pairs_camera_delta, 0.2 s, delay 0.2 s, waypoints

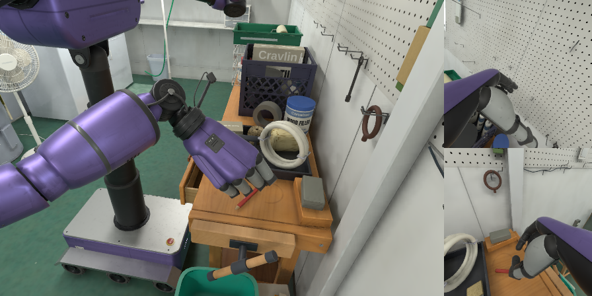R 99 81 738, 44 48 76, 61 46 -64, 7, tips 29 58 196, 33 106 198, 9 76 130, -17 70 116, -37 69 104. L 257 -613 814, 58 80 -18, -74 41 -54, 168, tips 26 19 216, 37 -182 218, 7 -183 219, -22 -184 213, -49 -181 180. Camera 597, 3 -82 -58

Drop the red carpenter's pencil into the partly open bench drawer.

R: position x=+2 y=+40 z=+60 rotation rx=-1.8 ry=-7.0 rz=-1.6 grip=-1 thumb thumb_x=+0 thumb_y=+1 thumb_z=+0 index index_x=+0 index_y=+0 index_z=+0 middle middle_x=+1 middle_y=+0 middle_z=+0 ring ring_x=+0 ring_y=+0 ring_z=+0 little little_x=+1 little_y=+0 little_z=+0 | L: position x=+0 y=+0 z=+1 rotation rx=+0.1 ry=-0.1 rz=+0.0
